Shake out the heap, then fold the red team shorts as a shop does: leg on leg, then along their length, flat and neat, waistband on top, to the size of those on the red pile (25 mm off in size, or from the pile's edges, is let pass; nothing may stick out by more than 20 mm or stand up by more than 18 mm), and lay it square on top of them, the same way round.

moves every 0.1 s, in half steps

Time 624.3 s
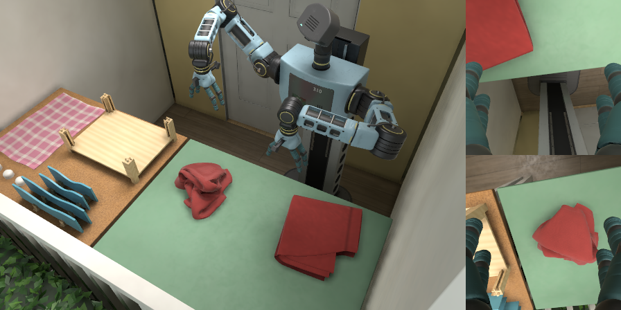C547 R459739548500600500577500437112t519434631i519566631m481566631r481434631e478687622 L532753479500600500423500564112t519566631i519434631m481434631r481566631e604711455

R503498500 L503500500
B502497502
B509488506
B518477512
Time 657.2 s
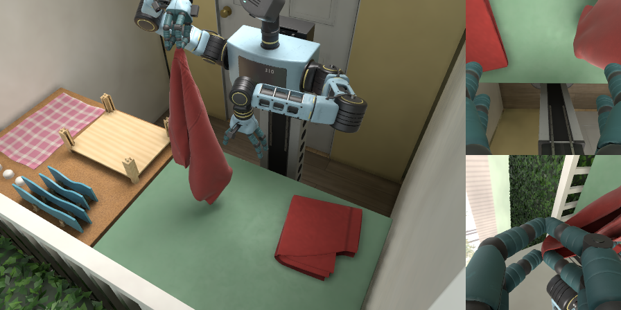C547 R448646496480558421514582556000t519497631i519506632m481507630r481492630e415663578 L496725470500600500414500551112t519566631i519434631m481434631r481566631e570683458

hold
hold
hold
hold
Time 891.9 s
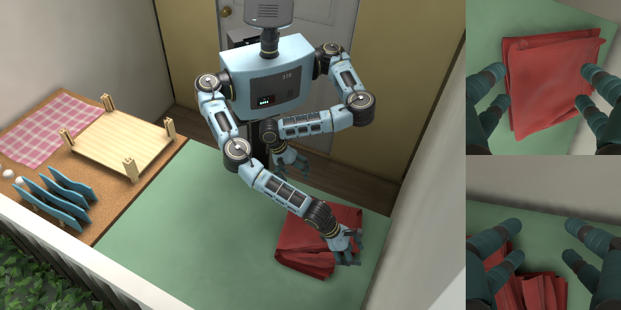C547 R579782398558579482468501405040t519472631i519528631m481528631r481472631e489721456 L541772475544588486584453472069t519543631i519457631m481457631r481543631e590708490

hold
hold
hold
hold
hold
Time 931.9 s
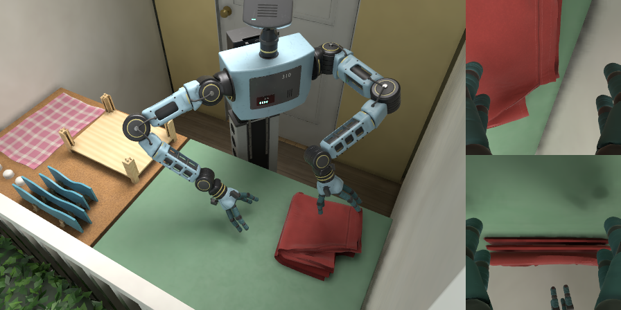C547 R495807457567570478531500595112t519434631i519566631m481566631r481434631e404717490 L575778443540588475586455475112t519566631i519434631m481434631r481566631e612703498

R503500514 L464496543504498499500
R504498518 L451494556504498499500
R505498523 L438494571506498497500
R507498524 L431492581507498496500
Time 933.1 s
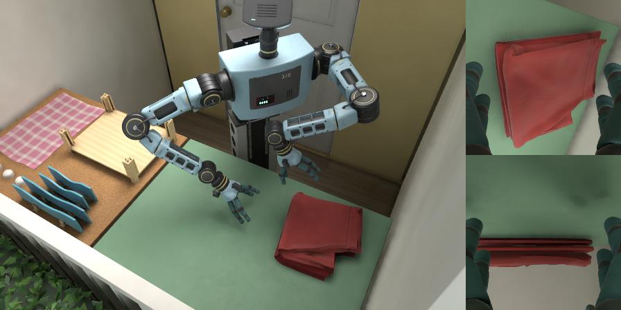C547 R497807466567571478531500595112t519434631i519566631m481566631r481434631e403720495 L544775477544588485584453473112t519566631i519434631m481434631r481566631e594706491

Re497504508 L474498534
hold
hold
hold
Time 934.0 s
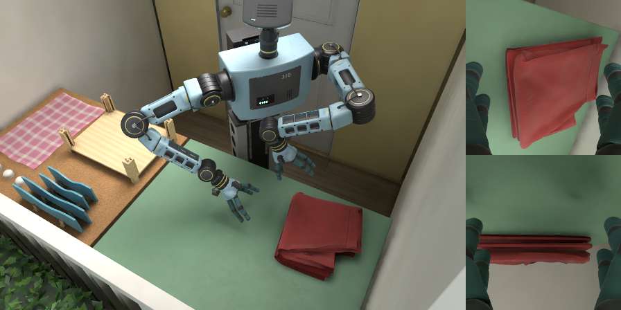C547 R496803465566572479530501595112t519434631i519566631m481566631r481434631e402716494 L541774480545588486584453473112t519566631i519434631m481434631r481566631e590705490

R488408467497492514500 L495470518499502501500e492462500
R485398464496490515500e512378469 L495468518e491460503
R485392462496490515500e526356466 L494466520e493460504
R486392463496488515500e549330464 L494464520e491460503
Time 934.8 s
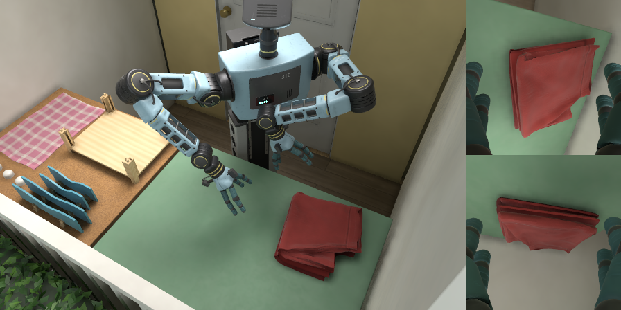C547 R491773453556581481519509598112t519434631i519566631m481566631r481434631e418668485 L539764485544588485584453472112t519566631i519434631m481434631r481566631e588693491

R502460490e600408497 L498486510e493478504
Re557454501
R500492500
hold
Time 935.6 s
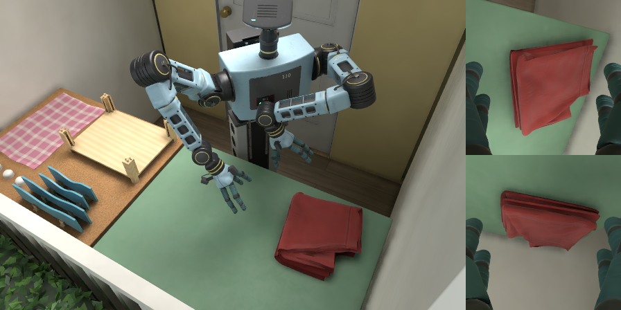C547 R491768452554582482517510598112t519434631i519566631m481566631r481434631e431656485 L539763486544588485584453472112t519566631i519434631m481434631r481566631e587690491

hold
hold
hold
hold
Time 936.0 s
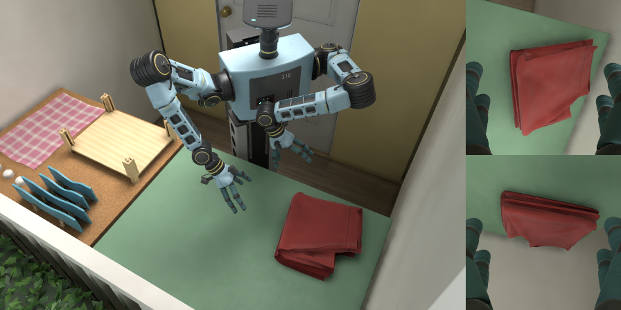C547 R491768452555582482517510598112t519434631i519566631m481566631r481434631e431656485 L539763486544588485584453472112t519566631i519434631m481434631r481566631e587690491

R503498503
hold
hold
hold
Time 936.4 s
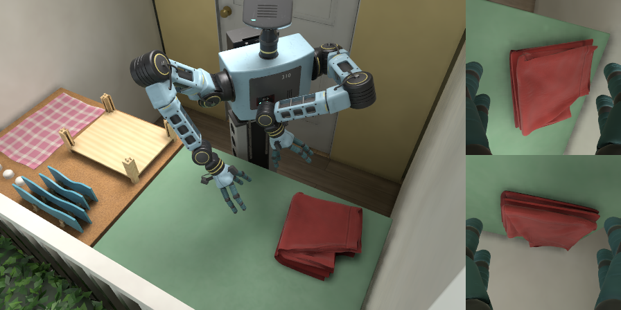C547 R491768452555582482517510598112t519434631i519566631m481566631r481434631e431656485 L539763486544588485584453472112t519566631i519434631m481434631r481566631e587690491

done
